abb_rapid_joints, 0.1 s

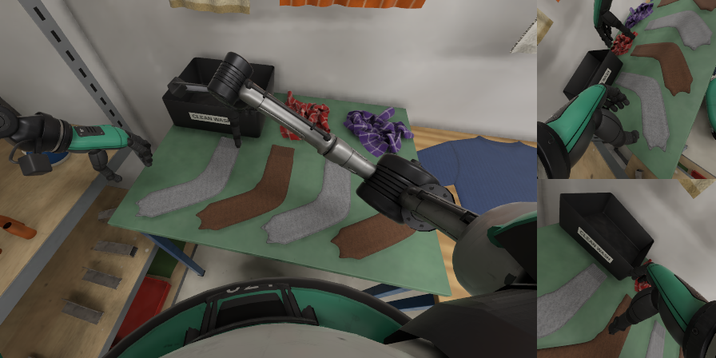R joints 48 11 -52 95 11 -97 59, 523 -3 1032, 0 0 -100, 99 -17 1, 96, tips 15 -12 123, 21 106 124, 4 106 125, -13 107 122, -28 104 102. L joints 16 64 -17 113 83 -67 -29, 427 258 1023, 0 1 -100, -58 82 1, 55, tips 15 -12 124, 21 -82 125, 4 -82 125, -12 -82 122, -27 -85 109. Torso joints 377. Base. Head -9 54. Camera 80 -11 1424, 56 -9 -82, -15 -99 0
T_ROB_R: MoveAbsJ [47.6,10.9,-51.8,94.8,10.5,-96.8,59.1], vmax, fine, tool0;
T_ROB_R: g_MoveTo 96.0;
T_ROB_R: Set_thumb [15.1,-12.1,123.1];
T_ROB_R: Set_index [21.1,105.7,124.2];
T_ROB_R: Set_middle [4.0,106.4,125.3];
T_ROB_R: Set_ring [-12.5,106.8,121.6];
T_ROB_R: Set_little [-28.1,104.4,102.2];
T_ROB_L: MoveAbsJ [16.2,63.7,-16.7,112.8,83.0,-66.7,-28.9], vmax, fine, tool0;
T_ROB_L: g_MoveTo 55.1;
T_ROB_L: Set_thumb [14.7,-11.8,124.2];
T_ROB_L: Set_index [21.0,-81.6,125.2];
T_ROB_L: Set_middle [4.1,-82.2,125.3];
T_ROB_L: Set_ring [-12.4,-82.4,121.6];
T_ROB_L: Set_little [-27.4,-84.5,109.4];
Set_torso [377.3];
Set_base [0.0,0.0,0.0];
Set_head [-8.6,54.4];

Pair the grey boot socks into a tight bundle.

T_ROB_R: MoveAbsJ [47.7,10.7,-51.9,94.6,10.5,-96.8,59.0], vmax, fine, tool0;
T_ROB_R: Set_thumb [14.9,-12.0,123.1];
T_ROB_R: Set_index [21.1,105.6,124.3];
T_ROB_R: Set_middle [4.0,105.4,125.3];
T_ROB_R: Set_ring [-12.6,106.7,121.6];
T_ROB_R: Set_little [-28.2,104.3,102.2];
T_ROB_L: g_MoveTo 55.5;
T_ROB_L: Set_thumb [14.8,-11.6,124.2];
T_ROB_L: Set_index [21.0,-82.2,125.6];
T_ROB_L: Set_middle [4.1,-82.7,125.3];
T_ROB_L: Set_ring [-12.4,-82.0,121.6];
T_ROB_L: Set_little [-27.6,-84.4,109.4];
Set_base [-0.1,-0.2,0.0];
